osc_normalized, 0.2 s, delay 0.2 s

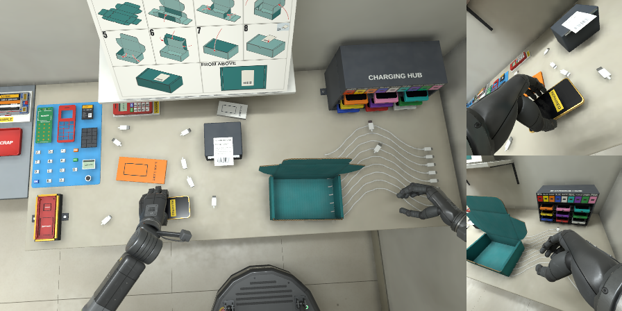R 480 -360 977, 3 65 -76, 100 -4 0, 26, tips 15 27 124, 21 67 125, 4 67 125, -13 68 122, -28 70 109. L 515 333 877, 2 -1 -100, -100 0 -2, 64, tips 15 -4 124, 21 -84 125, 4 -83 126, -13 -81 121, -28 -80 109. Base. Camera 421 124 1984, 22 -1 -98, -6 -100 0

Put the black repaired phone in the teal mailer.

[0.001, -0.003, -0.002, 0.000, 0.000, 0.000, 0.46, 0.000, 0.000, 0.000, 0.000, 0.000, 0.000, 0.000, 0.000, 0.000, 0.000, 0.000, 0.000, 0.000, 0.000, 0.000, -0.003, -0.229, 0.048, 0.002, 0.003, 0.003, -0.03, 0.000, 0.000, 0.000, 0.000, 0.000, 0.000, 0.000, 0.000, 0.000, 0.000, 0.000, 0.000, 0.000, 0.000, 0.000, 0.000, 0.000, 0.000]
